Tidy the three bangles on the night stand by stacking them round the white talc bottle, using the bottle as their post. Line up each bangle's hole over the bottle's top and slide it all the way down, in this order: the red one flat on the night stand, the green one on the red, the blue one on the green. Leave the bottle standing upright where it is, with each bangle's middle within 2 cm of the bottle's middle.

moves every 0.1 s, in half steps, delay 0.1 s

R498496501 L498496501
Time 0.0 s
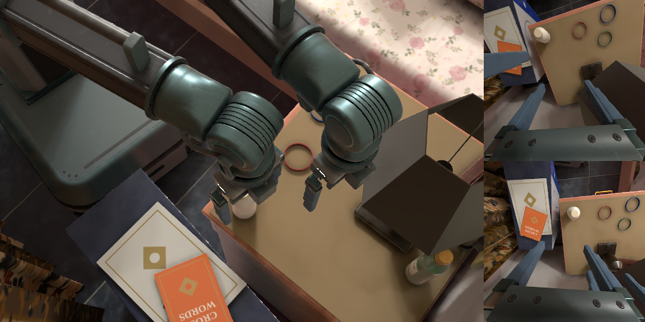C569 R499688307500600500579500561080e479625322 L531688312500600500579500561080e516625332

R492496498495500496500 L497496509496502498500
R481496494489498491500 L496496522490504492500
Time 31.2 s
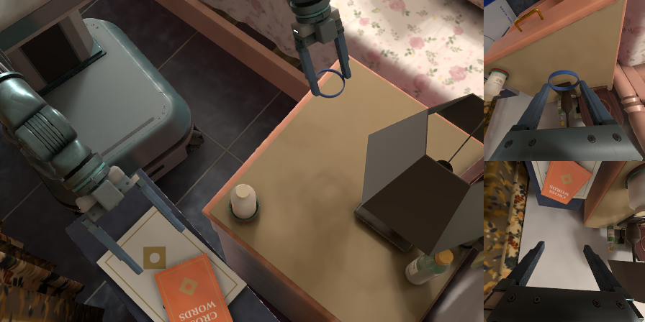C569 R464704293560553440571500570080e410670348 L539722372526583450588500547061e501670415

L429498418499520498500
L426498413498522501500
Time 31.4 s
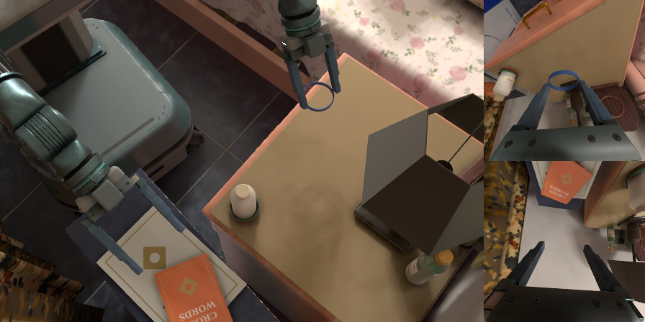C569 R464704293560553440571500570080e410670348 L532722363523583449591499541061e497670409

L424498411498522501500
L424496411498522501500
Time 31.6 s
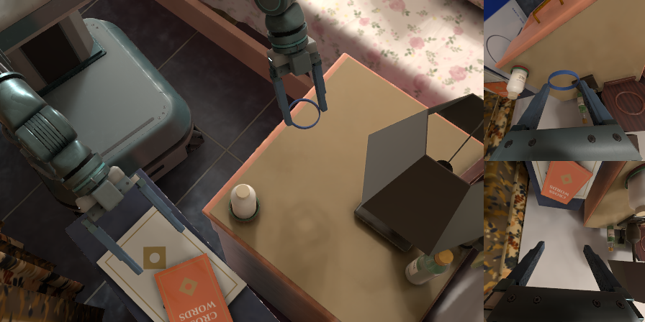C569 R464704293560553440571500570080e410670348 L525722354519583447594500534061e493670402

L423496412497522499500
L424496414498522501500
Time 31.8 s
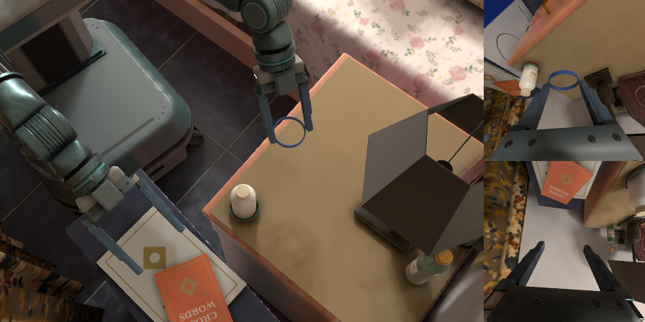C569 R464704293560553440571500570080e410670348 L517722345515583446597500526061e489670395

L426498413500522500500
L429498418500522500500
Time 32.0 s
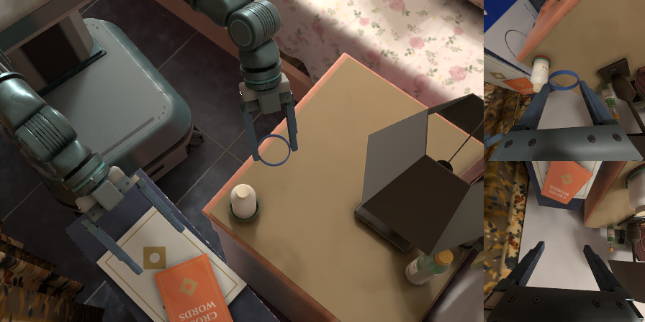C569 R464704293560553440571500570080e410670348 L509722336511583445598500518061e485670388

L435496426498520501500
L449496443498516501500
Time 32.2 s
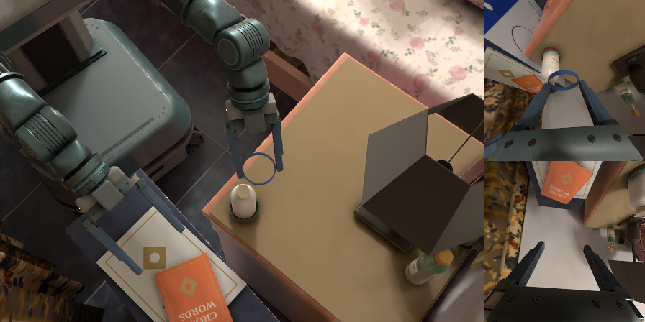C569 R464704293560553440571500570080e410670348 L502722328507583444599500511061e482670382

L465496459498510501500
L482498481
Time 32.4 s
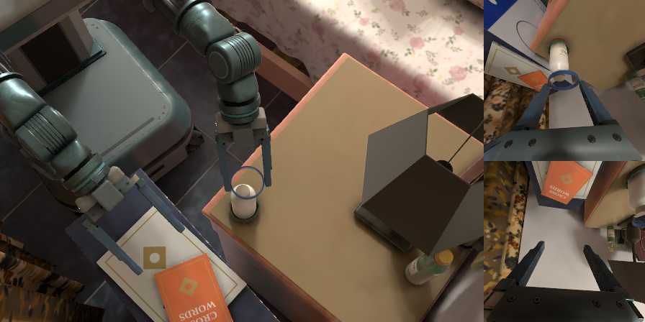C569 R464704293560553440571500570080e410670348 L498722323504583444600500507061e480670378

L494498495499502498500
hold
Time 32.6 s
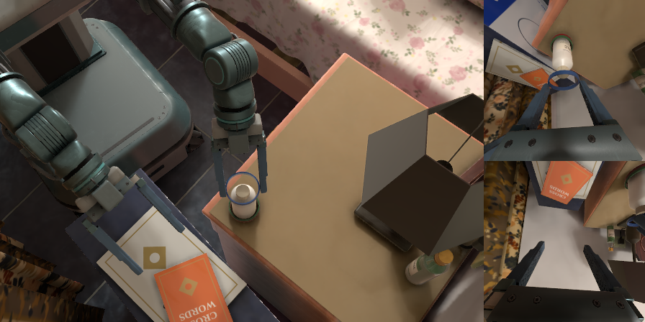C569 R464704293560553440571500570080e410670348 L497722322504583444600500507061e480670377

hold
R498498501
R498506501e500510500 L498506501e501510502
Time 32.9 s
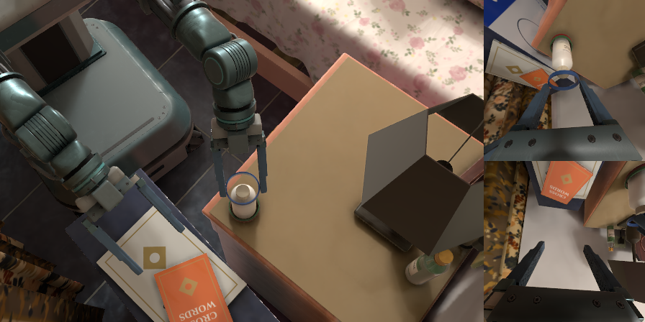C569 R464704293560553440571500570080e409670348 L497722322504583444600499506061e480670377

R500520500e500522500 L498520501e501522502
R500536500e502536499 L498536501e502536499
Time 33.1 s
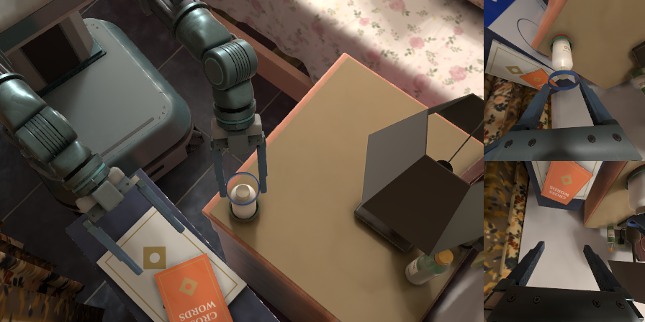C569 R464706293560553440571500570080e410672348 L497724322504583444600499506061e480672377

R498548501e501544497 L500548500e502544496
R498558501e502548496 L500558500e503548491
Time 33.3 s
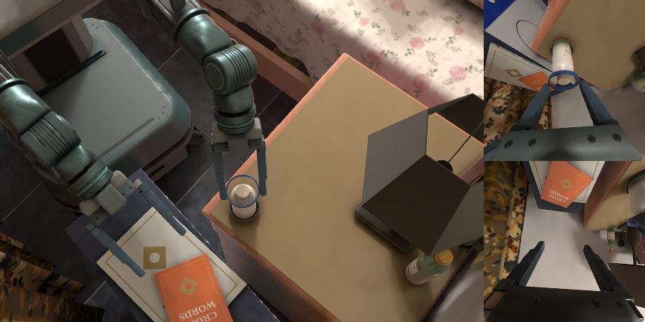C569 R464711293560553440571500571080e410677348 L497729322504583444600499506061e480677377

R498554501e502546496 L498556501e503546493
R501550502e502546499 L498552501e502546496
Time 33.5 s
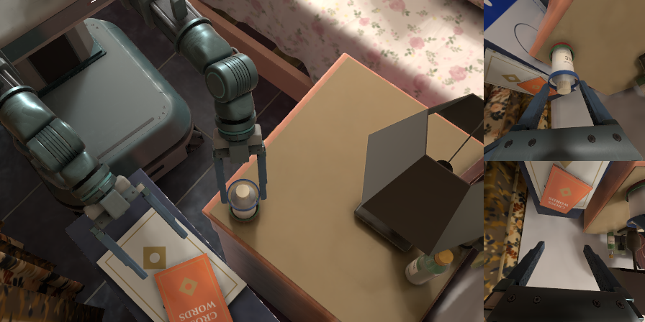C569 R464718293559555441571500571080e410682347 L497736322504584445600499506061e480682376

R499550503e500546500 L499552503496500501500e502546499
R498550501e500546500 L499552503e502546499
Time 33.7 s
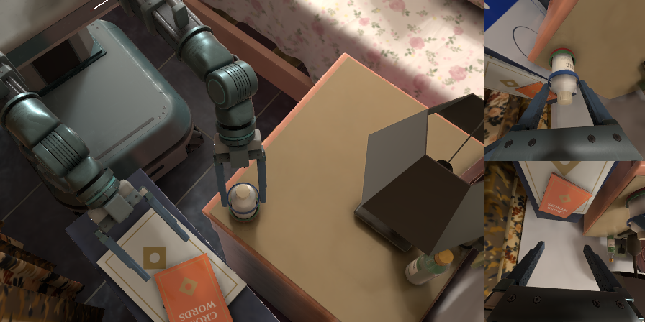C569 R464722293559555441571500571080e410687347 L497740322504584445600500506061e480687376

R498548501e499546498 L498552501e502546499
R498542501e498546501 L498546501e499546503
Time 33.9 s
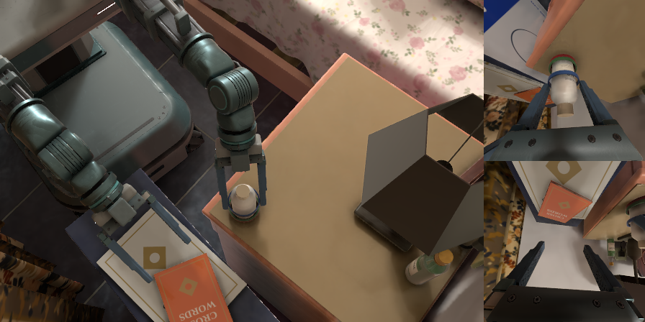C569 R464727293559555441571500571080e410692347 L497745322504584445600500506061e480692376

R500530500e497540502 L500532500e500540507
Re497522502 Le499522506
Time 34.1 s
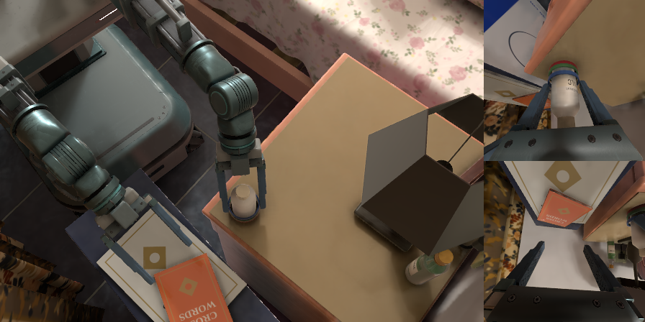C569 R464730293560553440571500571080e410697348 L497749322504583444600500506061e480697377

R498500501 L498500501
L498498501
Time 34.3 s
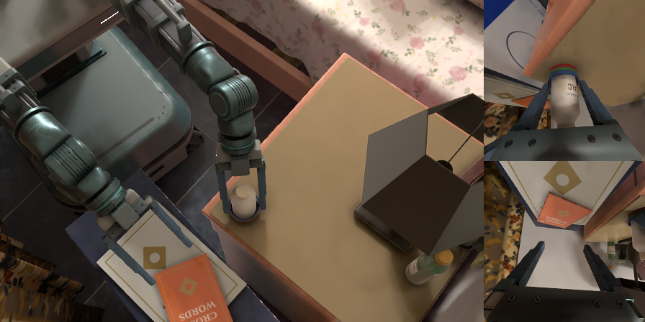C569 R464731293560553440571500571080e410697348 L497749322504583444600500506061e480697377

hold
hold
L500498500500500500519
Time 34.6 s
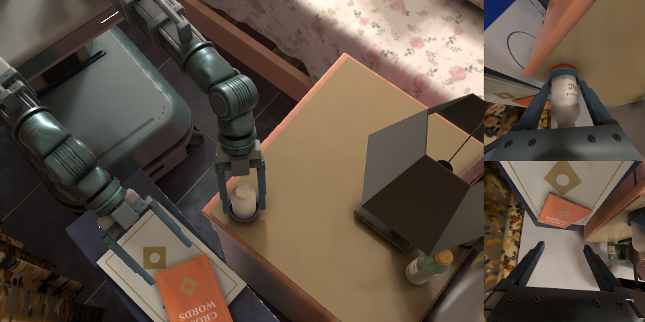C569 R464731293560553440571500570080e410697348 L497749322504583444600500506061e480697377

hold
hold
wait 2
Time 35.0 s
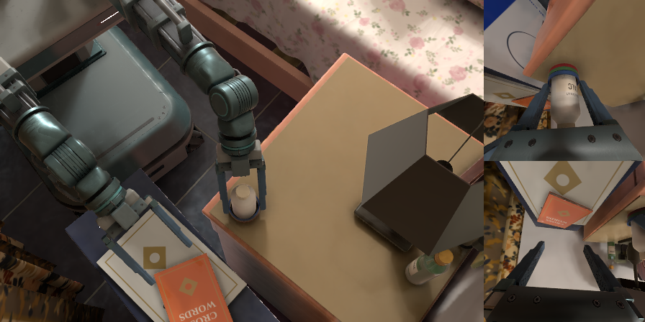C569 R464731293560553440571500570080e410697348 L497749322504583444600500506071e480697377

hold
L499498503
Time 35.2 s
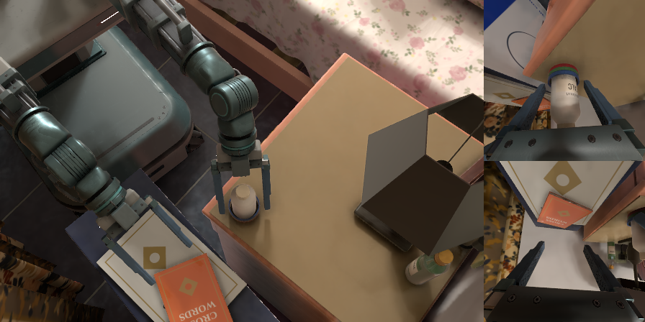C569 R464731293560553440571500570080e410697348 L497749322504583444600500506080e480697377

hold
L498492511494500499500
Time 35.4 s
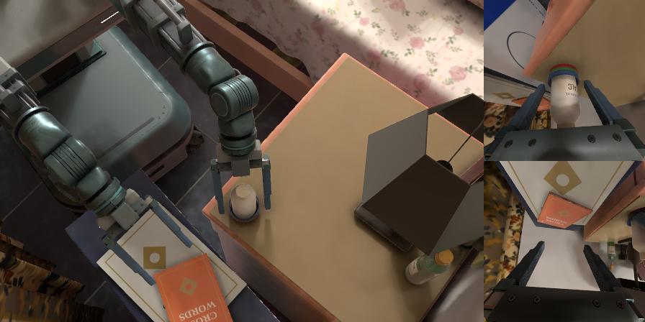C569 R464731293560553440571500570080e410697348 L497749322504583444600500506080e480697377

L498484526489500498500
L497474546482500498500
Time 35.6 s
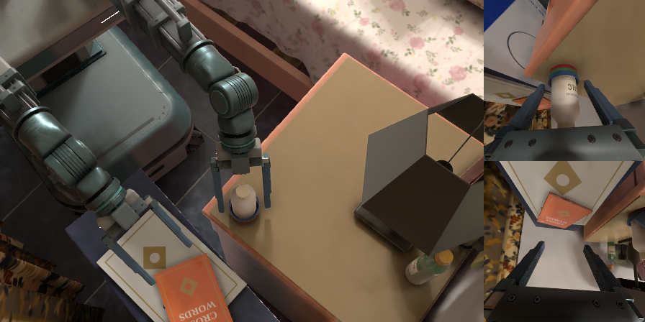C569 R464731293560553440571500571080e410697348 L497748325504581441600500506080e479697381

L495468559477500499500
L493468568477500499500
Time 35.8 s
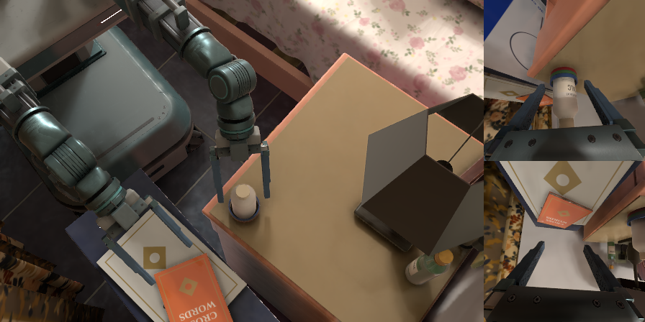C569 R464731293560553440571500571080e410697348 L497745330504576435600500506080e478697390

L495472567482500498500
L495480557487500499500
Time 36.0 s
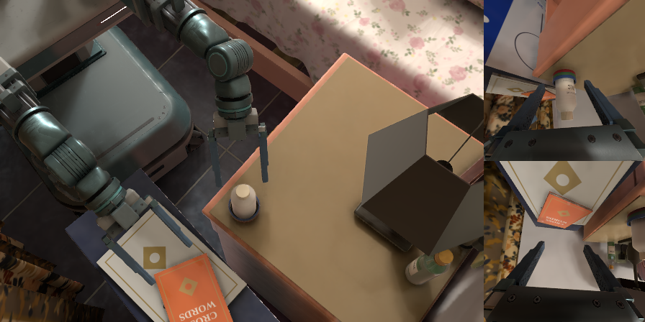C569 R464731293560553440571500571080e410697348 L496742338505571430600500506080e476697399

L496488544
L496494527
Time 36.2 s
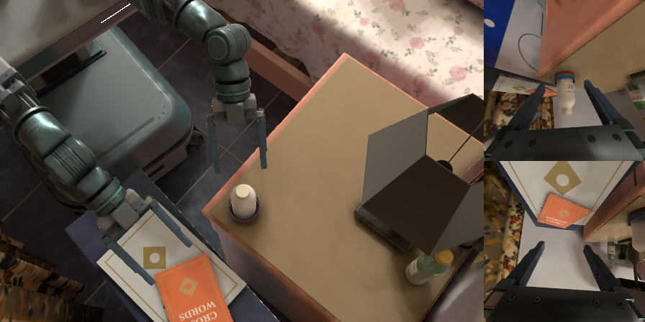C569 R464731293560553440571500571080e410697348 L496741342505570428600500506080e475697404

L499498513
L499498503500500500500
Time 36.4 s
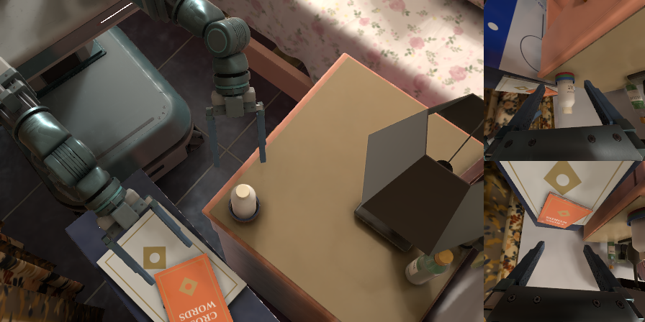C569 R464731293560553440571500570080e410697348 L496741344505569428600500506080e475697406

hold
hold
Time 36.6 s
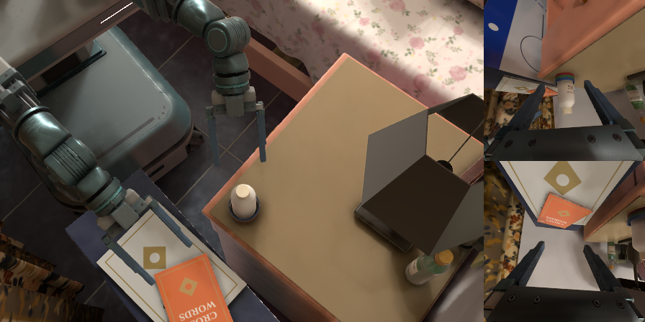C569 R464731293560553440571500571080e410697348 L496741344505569428600500506080e475697406

hold
hold
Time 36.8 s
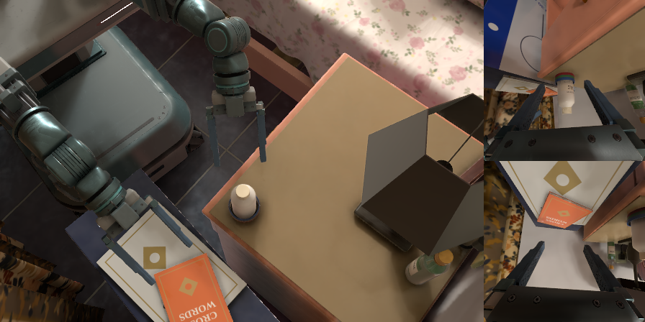C569 R464731293560553440571500571080e410697348 L496741344505569428600500506080e475697406

hold
hold
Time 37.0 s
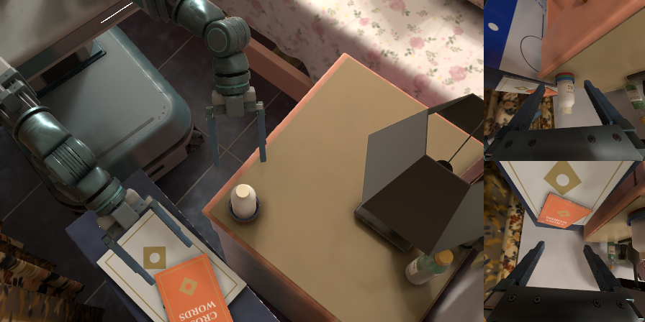C569 R464731293560553440571500571080e410697348 L496741344505569428600500506080e475697406

hold
hold
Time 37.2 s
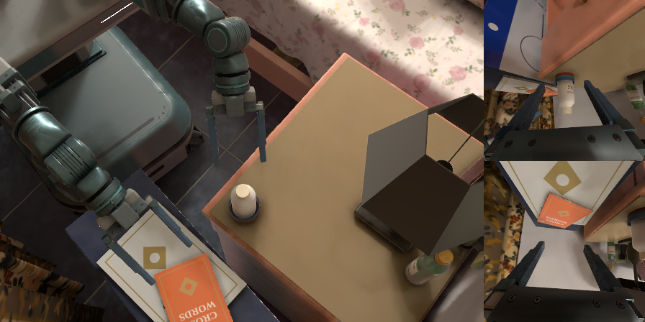C569 R464731293560553440571500571080e410697348 L496741344505569428600500506080e475697406

done
